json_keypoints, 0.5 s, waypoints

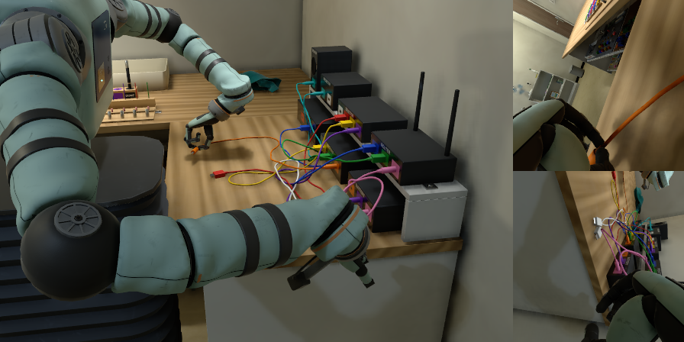R 491 -328 73, 53 -4 -85, 8 100 0, 8, tips 14 25 91, 15 54 92, 5 37 63. L 246 327 26, -18 -25 -95, 95 -31 -10, 0, tips 14 -30 90, 16 -44 92, 5 -37 53. Base. Camera 252 -894 531, 12 90 -43, 99 -14 -2
{"right": {"points": [427.7, -323.2, 174.4, 490.4, -342.3, 72.9, 492.6, -314.5, 72.9], "thumb": [14.3, 24.9, 90.9], "index": [14.8, 54.2, 91.5], "middle": [5.5, 36.7, 62.5]}, "left": {"points": [268.2, 357.5, 139.7, 255.7, 324.0, 24.8, 236.8, 330.1, 26.8], "thumb": [13.9, -30.4, 90.1], "index": [15.8, -44.0, 91.7], "middle": [5.5, -37.1, 53.4]}, "base": [0.0, 0.0, 0.000]}

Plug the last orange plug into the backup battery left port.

{"right": {"points": [427.8, -323.2, 174.3, 490.4, -342.4, 72.9, 492.7, -314.3, 72.8], "thumb": [14.3, 24.1, 90.9], "index": [14.8, 53.9, 91.4], "middle": [5.5, 35.9, 62.1]}, "left": {"points": [298.2, 298.8, 162.3, 294.6, 264.2, 47.0, 274.7, 265.0, 49.1], "thumb": [15.9, -38.4, 86.1], "index": [17.8, -36.0, 86.7], "middle": [5.5, -38.1, 52.1]}, "base": [0.0, 0.1, 0.000]}
